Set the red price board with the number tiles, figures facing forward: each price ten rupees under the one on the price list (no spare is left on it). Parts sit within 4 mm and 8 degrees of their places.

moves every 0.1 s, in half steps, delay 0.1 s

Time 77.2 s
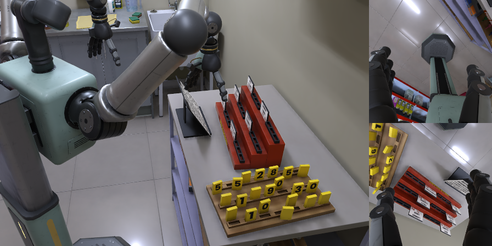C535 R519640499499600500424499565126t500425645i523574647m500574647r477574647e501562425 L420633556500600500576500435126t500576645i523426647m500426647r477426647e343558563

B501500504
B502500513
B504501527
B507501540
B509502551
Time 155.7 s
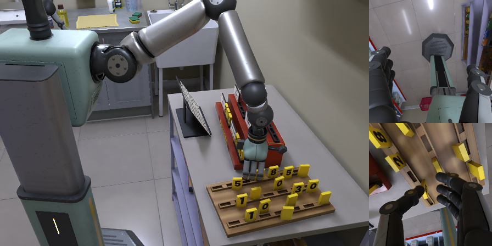C535 R554692445500600500497500400020t500480645i523518647m500518647r477518647e526565490 L362614571500600500600500491126t500576645i523426647m500426647r477426647e295540533

R462520440499444499500
R473520459499464499500
R481518474500484500500
R492510488
hold
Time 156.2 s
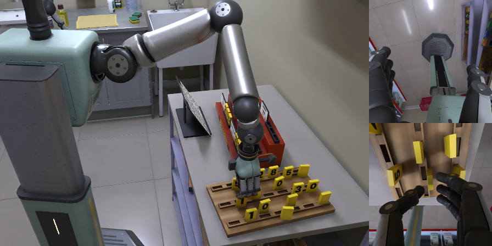C535 R548697435500600500526500403020t500480645i523518647m500518647r477518647e530573486 L362614571500600500600500491126t500576645i523426647m500426647r477426647e295540533

hold
hold
R497516500
R497534500
R499538499
R500532500
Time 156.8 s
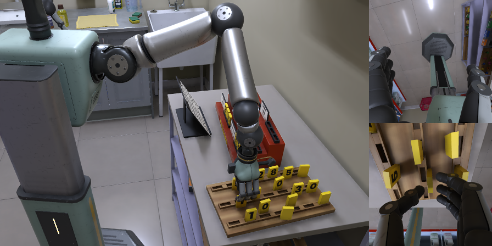C535 R548702435500600500525500403020t500480645i523518647m500518647r477518647e532576485 L362614571500600500600500491126t500576645i523426647m500426647r477426647e295540534

R499518499
hold
hold
hold
Rt500505501m500492500
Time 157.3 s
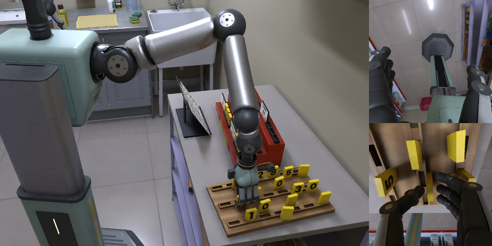C535 R548705435500600500525500403020t500480645i523518647m500518647r477518647e533578484 L362614571500600500600500491126t500576645i523426647m500426647r477426647e295540533

R499500499t500505500m500490500
hold
hold
Rm500497500
Rt500503500m500495499
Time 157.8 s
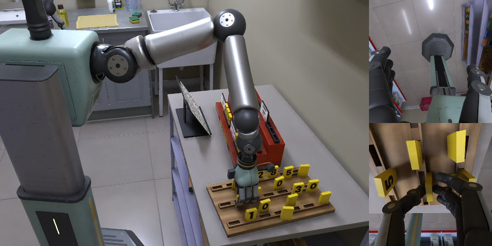C535 R548706435500600500525500403008t500484645i523518647m500510647r477518647e533578484 L362614571500600500600500491126t500576645i523426647m500426647r477426647e295540533

Rt500504500m500494498
Rt500505500m500493498
Rm500492497
Rt500506499m500491496
Rt500506498m500490495
hold
R499496499
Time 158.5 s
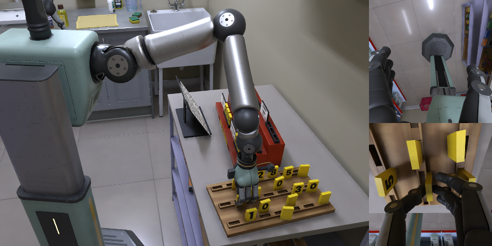C535 R548706435500600500525500403006t500486646i523518647m500509647r477518647e533578484 L362614571500600500600500491126t500576645i523426647m500426647r477426647e295540533

R499480499
R499458501500502500500
R506430511500512500500
R514410524500522500500
R526408540501526499500
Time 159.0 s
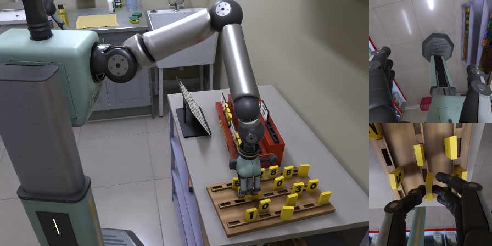C535 R550692438500600500517500401006t500486646i523518647m500509647r477518647e528567489 L362614571500600501600500491126t500576645i523426647m500426647r477426647e295540533

R536416555500530500500
R543430568500532500500
R551442577501530501500
R554454583501530501500
R554462583501530499500
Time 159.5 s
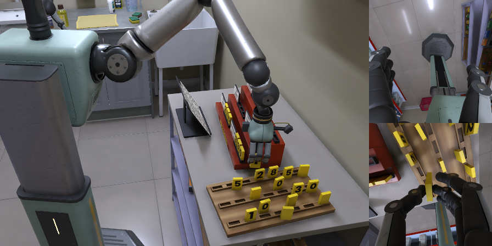C535 R563674458500600500489500401006t500486646i523518647m500509647r477518647e517553498 L362614571500600500600500491126t500576645i523426647m500426647r477426647e295540534

R553464587501530499500
R549466592500530500500
R543468592500530500500
R543468595501532499500e489494517
R540470598501532499500
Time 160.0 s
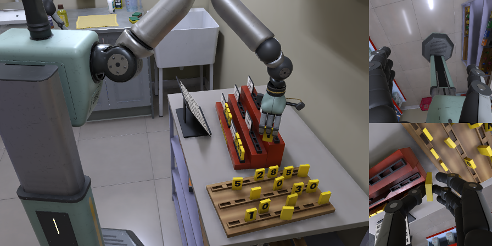C535 R577665484500600499460499408006t500486646i523518647m500509647r477518647e512549502 L362614571500600500600500491126t500576645i523426647m500426647r477426647e295540533

R533474599500530500500
R526476601501530499500
R521478604501532499500
R514480603501530501500
R507484607501530501500
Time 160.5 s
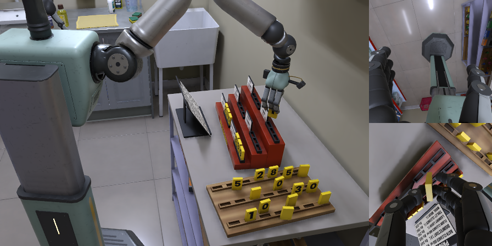C535 R584660512499600499435499424006t500486646i523518647m500509647r477518647e511549506 L362614571500600500600500491126t500576645i523426647m500426647r477426647e295540533

R498488608501530499500
R491492606501530499500
R480496604500530500500
R471498604500532500500
R463502602503532500500
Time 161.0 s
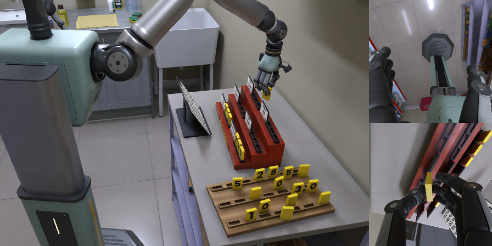C535 R581659542499600499416499446006t500486646i523518647m500509647r477518647e510552514 L362614571500600501600500491126t500576645i523426647m500426647r477426647e295540533

R455510598503530500500
R450518595500530500500e500516530
R447526590500530500500e511524521
R451546580501530501500e523536516
R457568564501530501500e528550523
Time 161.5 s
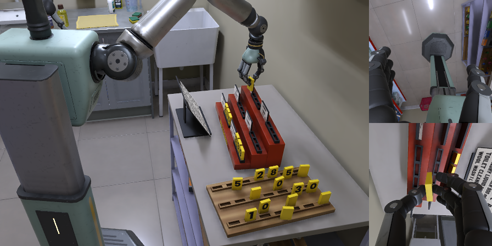C535 R568666568498600499404498472006t500486646i523518647m500509647r477518647e512557520 L362614571500600500600500491126t500576645i523426647m500426647r477426647e295540533

R470582544501528499500e526556527
R481584526501526499500
R489568512501518501500
R496544502501508501500
R497520497501502499500
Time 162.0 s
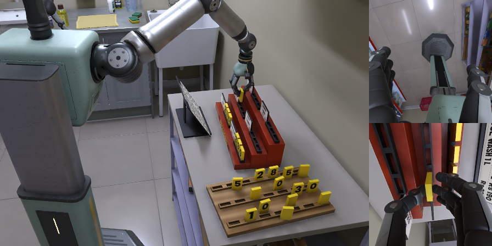C535 R564686575498600500400498492006t500486646i523518647m500509647r477518647e518569525 L362614571500600500600500491126t500576645i523426647m500426647r477426647e295540533

hold
R496496499
hold
hold
hold
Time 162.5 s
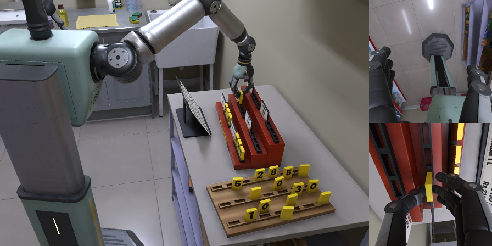C535 R564687575498600500400498492006t500486646i523518647m500509647r477518647e518570525 L362614571500600500600500491126t500576645i523426647m500426647r477426647e295540533

R498498496499500499500
R496500496498500496500
R494502495500498494500
R496502496
R497504497
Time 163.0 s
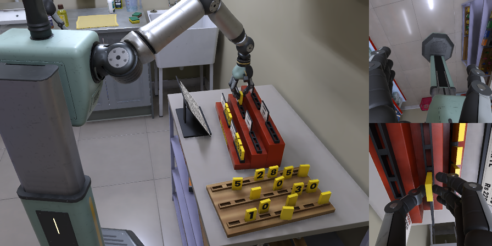C535 R564688575501600499400501491006t500486646i523518647m500509647r477518647e517569526 L362614571500600500600500491126t500576645i523426647m500426647r477426647e295540533

R499506499
R499506499
R499506499
R497506497
R497506497
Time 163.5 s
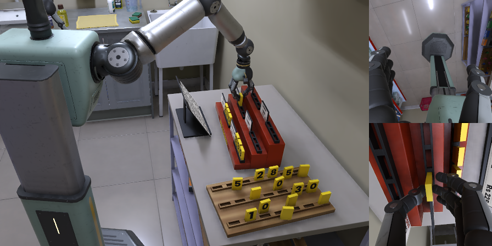C535 R564690575501600499400501491006t500486646i523518647m500509647r477518647e518571526 L362614571500600500600500491126t500576645i523426647m500426647r477426647e295540533

R497506497
R497508497
R497506497
hold
R497496497t500499499m500499500
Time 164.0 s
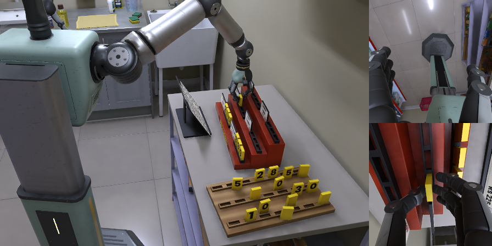C535 R564692575501600499400501491005t500486646i523518647m500509647r477518647e518572527 L362614571500600500600500491126t500576645i523426647m500426647r477426647e295540533

Rt500499498m500498499
R499498499m500497499
Rt500501497m500495498
Rt500502498m500494498
Rt500504499m500494498
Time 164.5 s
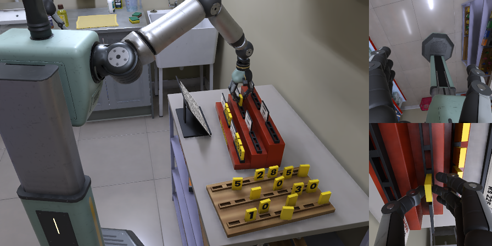C535 R564692575501600499400501491007t500483644i523518647m500508647r477518647e518572527 L362614571500600500600500491126t500576645i523426647m500426647r477426647e295540533

Rt500500498m500508499
Rt500499499
Rt500497499m500508499
Rt500497501m500508500
Rm500504501
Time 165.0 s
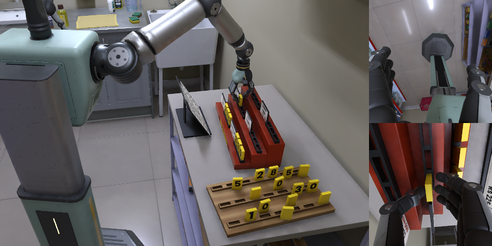C535 R564692575501600499400501491017t500482643i523518647m500517646r477518647e518572527 L362614571500600500600500491126t500576645i523426647m500426647r477426647e295540533

Rt500499502m500501501
hold
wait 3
R498478496
R500458494
R504434481500490500500
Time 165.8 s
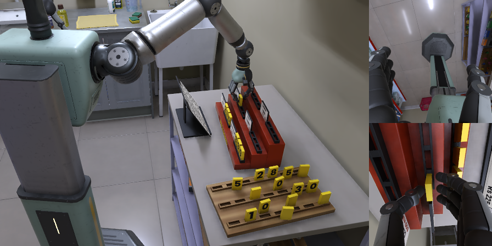C535 R564689575501600500400501491020t500481645i523518647m500518646r477518647e517569525 L362614571500600500600500491126t500576645i523426647m500426647r477426647e295540533

R510418466500478500500
R521420445500470500500e493454458
R528436425499468499500e498462449
R535456410499466501500e500468450
R537470401499464501500
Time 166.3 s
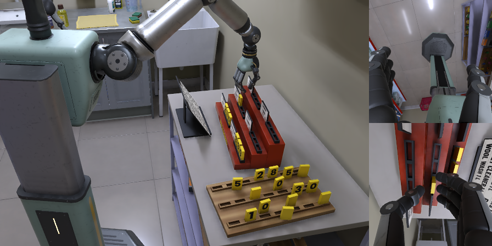C535 R570671561501600500405501468020t500481645i523518647m500518646r477518647e516557512 L362614571500600500600500491126t500576645i523426647m500426647r477426647e295540533

R530482400500466500500
R522488397499466499500
R512496393499466499500
R502502392500466500500
R493508393499466501500
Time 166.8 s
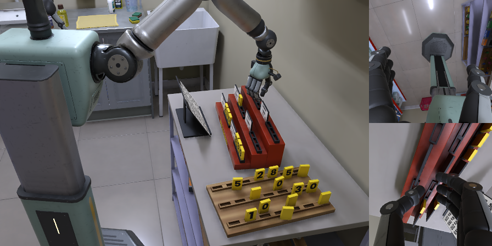C535 R577668536501600500419501441020t500481645i523518647m500518646r477518647e515551502 L362614571500600500600500491126t500576645i523426647m500426647r477426647e295540533

R488512396497466500500
R481518397499466499500
R474522396500466500500e491490481
R468526399499466501500
R463528402499466501500
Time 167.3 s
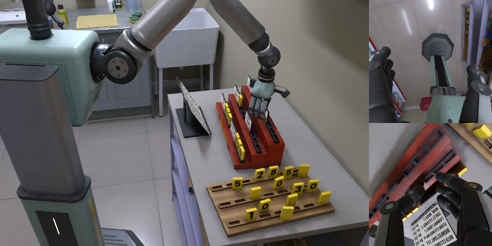C535 R572673504501600500445501416020t500481645i523518647m500518646r477518647e512547492 L362614571500600500600500491126t500576645i523426647m500426647r477426647e295540533

R458530407500468500500
R456534407499466499500
R453536407499466499500
R452536411499466501500e516514501
R449538414499466501500e521522503
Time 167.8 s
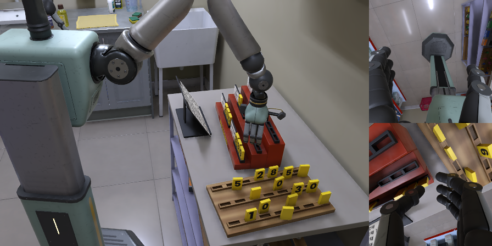C535 R560682479501600500475501403020t500481645i523518647m500518646r477518647e514548489 L362614571500600500600500491126t500576645i523426647m500426647r477426647e295540533

R449540414499466501500e524526495
R452542420500468500500
R458542428500472500500
R468536446500480500500
R480526468
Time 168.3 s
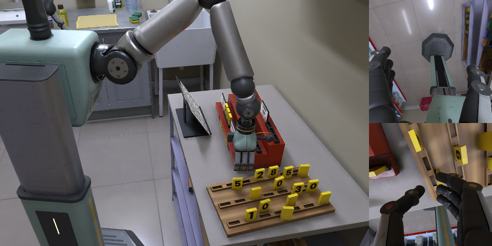C535 R548694458500600500504500400020t500481645i523518647m500518646r477518647e521556485 L362614571500600500600500491126t500576645i523426647m500426647r477426647e295540533

R491514486
hold
hold
hold
R500516497500498500500
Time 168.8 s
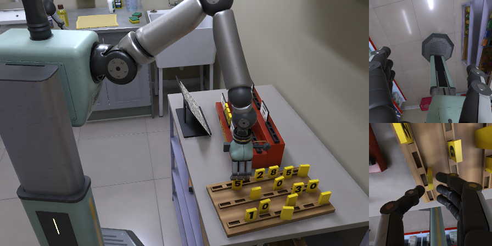C535 R547697455500600500506500400020t500481645i523518647m500518646r477518647e522558484 L362614571500600500600500491126t500576645i523426647m500426647r477426647e295540533

R501534499
R501540499
R501532499
R497518500
R496504499
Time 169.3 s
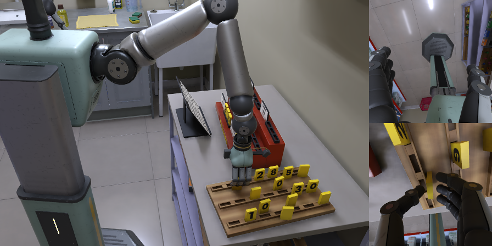C535 R547705455500600500506500400020t500481645i523518647m500518646r477518647e526565482 L362614571500600500600500491126t500576645i523426647m500426647r477426647e295540533

hold
hold
Rt500505500m500492500
Rm500491500
Rt500504500m500491500
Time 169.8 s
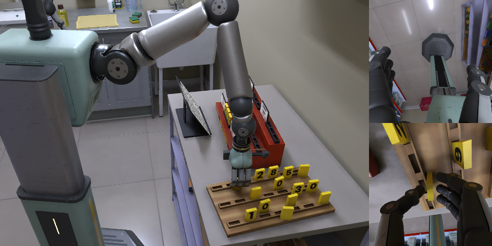C535 R547705455500600500506500400014t500483645i523518647m500515647r477518647e526565482 L362614571500600500600500491126t500576645i523426647m500426647r477426647e295540533

Rm500495500
Rm500496500
Rt500502500m500495499
Rt500503499m500493498
Rt500504499m500493497
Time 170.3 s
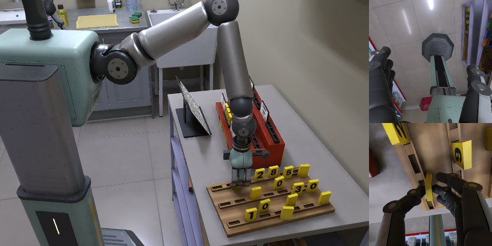C535 R547705455500600500506500400007t500484645i523518647m500509647r477518647e526565482 L362614571500600500600500491126t500576645i523426647m500426647r477426647e295540533

Rt500505499m500492497
Rt500506498m500492496
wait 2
R499480499
R500458500500502500500
R502432507500512500500
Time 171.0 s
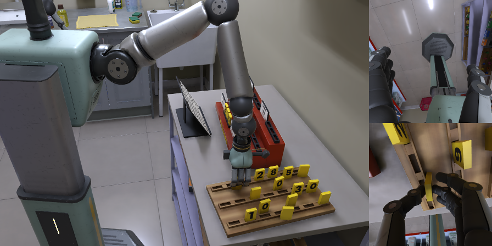C535 R547703455500600500506500400006t500485645i523518647m500509647r477518647e524561483 L362614571500600500600500491126t500576645i523426647m500426647r477426647e295540533

R505414515500522500500
R515410531500530500500
R529416548500534500500
R539442567500534500500
R548464580500534500500
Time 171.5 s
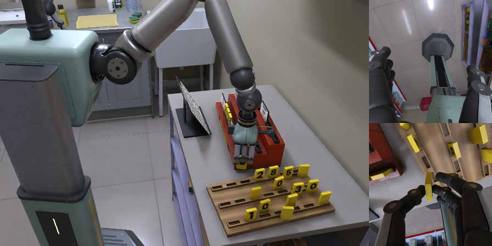C535 R552681465501600499482500402006t500485645i523518647m500509647r477518647e511546489 L362614571500600501600500491126t500576645i523426647m500426647r477426647e295540533

R550474587500534500500
R547478590501534499500
R543478595501534499500
R539478596501536499500
R535480598501536499500
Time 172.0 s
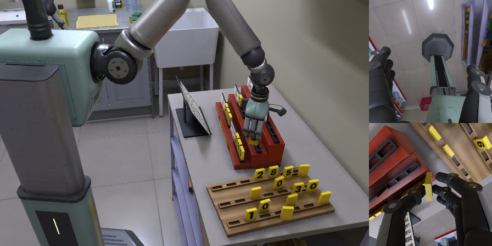C535 R566675490500600499451499413006t500485645i523518647m500509647r477518647e510545493 L362614571500600501600500491126t500576645i523426647m500426647r477426647e295540533

R529482598500534500500
R523484601501534501500e509514528
R518484601503534500500
R511486600501534499500
R505486603501534499500
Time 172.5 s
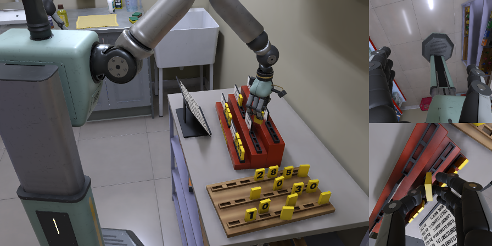C535 R573671518500600499425499434006t500485645i523518647m500509647r477518647e512548500 L362614571500600500600500491126t500576645i523426647m500426647r477426647e295540533

R495488602500534500500
R487490602500534500500e514522524
R480492604501534499500
R474496599503534500500
R468510593503534500500
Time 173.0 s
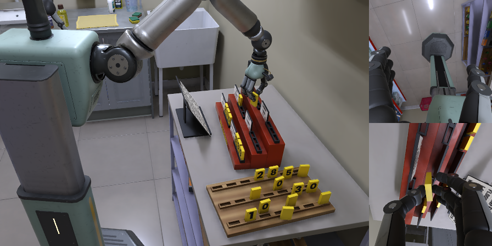C535 R571669547500600499408500461006t500485645i523518647m500509647r477518647e515554507 L362614571500600501600500491126t500576645i523426647m500426647r477426647e295540533

R466528586500534500500
R475554559500532500500
R484574532503530500500
R493564510503518500500
R497542500501508499500
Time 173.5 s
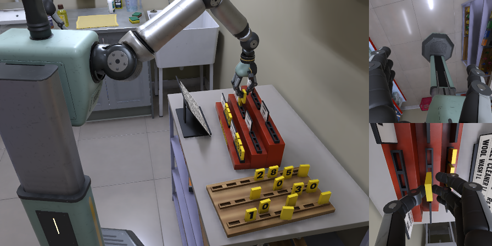C535 R565683564499600500400499490006t500485645i523518647m500509647r477518647e520565516 L362614572500600500600500491126t500576645i523426647m500426647r477426647e295540533

R497518497
hold
hold
hold
hold
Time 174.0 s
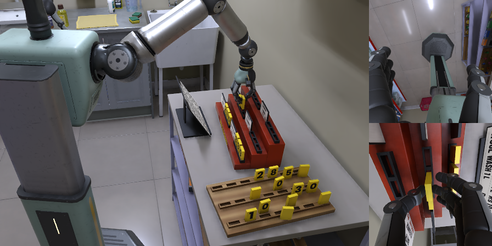C535 R565687564500600500400500492006t500485645i523518647m500509647r477518647e521567516 L362614571500600500600500491126t500576645i523426647m500426647r477426647e295540533

R497502497
R497506497
R496508499
R496506499
R497506497
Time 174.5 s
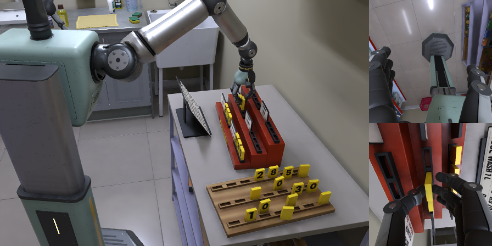C535 R565688564500600500400500492006t500485645i523518647m500509647r477518647e521568517 L362614571500600500600500491126t500576645i523426647m500426647r477426647e295540533

R499506499
R499506499
R497506497
R497506497
R497506497
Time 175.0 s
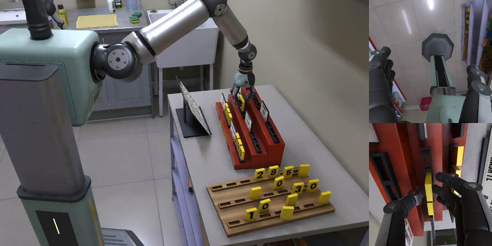C535 R565691564500600500400500492006t500485645i523518647m500509647r477518647e522569517 L362614571500600500600500491126t500576645i523426647m500426647r477426647e295540533

hold
hold
hold
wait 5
Rt500492500m500509500
Rt500488500m500508499
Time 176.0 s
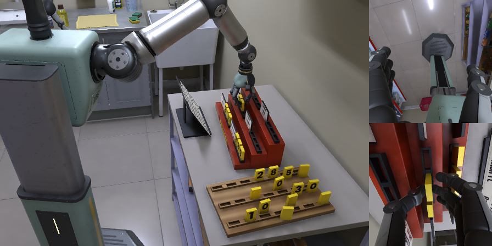C535 R565692564500600500400500492008t500484645i523518647m500510647r477518647e522570517 L362614571500600500600500491126t500576645i523426647m500426647r477426647e295540533

Rt500484499m500508499
Rt500495500m500507500
Rt500503500m500503501
Rt500509501m500501501
R499496499t500509500
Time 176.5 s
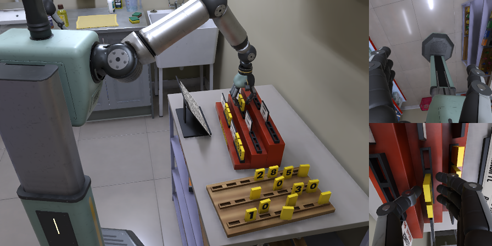C535 R565692564500600500400500492023t500478645i523518647m500519647r477518647e522570517 L362614571500600500600500491126t500576645i523426647m500426647r477426647e295540533

Rm500499500
hold
hold
hold
hold
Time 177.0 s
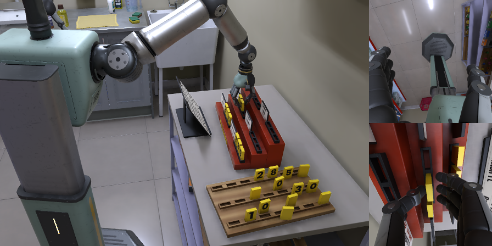C535 R565692564500600500400500492016t500484645i523518647m500518647r477518647e522570517 L362614571500600500600500491126t500576645i523426647m500426647r477426647e295540533

Rt500498500
Rt500497500
hold
Rt500498500
hold
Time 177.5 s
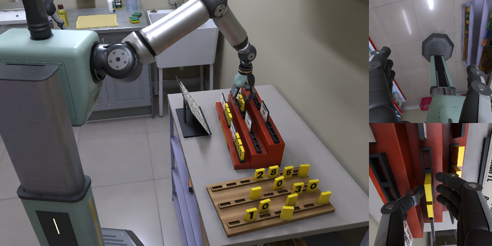C535 R565692564500600500400500492019t500481645i523518647m500518647r477518647e522570517 L362614571500600500600500491126t500576645i523426647m500426647r477426647e295540533

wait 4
R498480496
R498458493500496500500
R502432483500484500500
R509418467500470500500
R516420444500460500500
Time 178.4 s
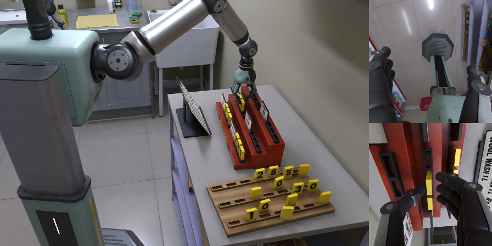C535 R566681562500600500401500484019t500481645i523518647m500518647r477518647e519561513 L362614571500600500600500491126t500576645i523426647m500426647r477426647e295540533

R523432423497456500500
R529452410497454500500
R532468404500454500500
R532480401500454500500
R533486397499452501500e494486478
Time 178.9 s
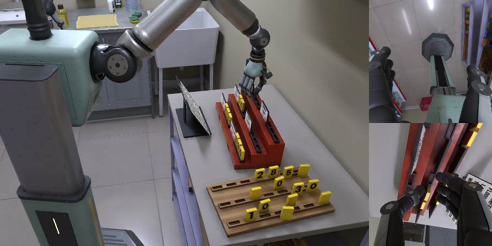C535 R572668542500600500415500448019t500481645i523518647m500518647r477518647e515552503 L362614571500600500600500491126t500576645i523426647m500426647r477426647e295540533

R532496398499452501500e498494485
R533502397499452499500
R530510400500454500500
R530518400500454500500
R532528401500452500500
